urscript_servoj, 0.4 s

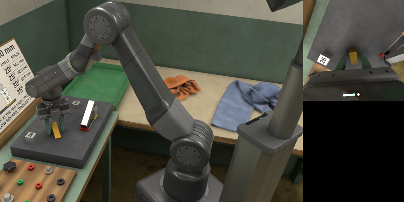R joints -35 47 80 0 53 42, 538 257 24, 0 0 -100, -11 -99 0, 40. Torso joints 498. Base. Camera -383 552 745, 65 -55 -52, -60 -80 8
servoj([-0.6140, 0.8256, 1.3969, -0.0018, 0.9215, 0.7303])
rq_move(163)
set_torso([0.498])
set_base([0.000, 0.000, 0.0000])

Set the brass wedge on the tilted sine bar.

servoj([-0.6148, 0.8389, 1.3978, -0.0018, 0.9090, 0.7313])
rq_move(255)
set_base([0.000, 0.000, 0.0001])
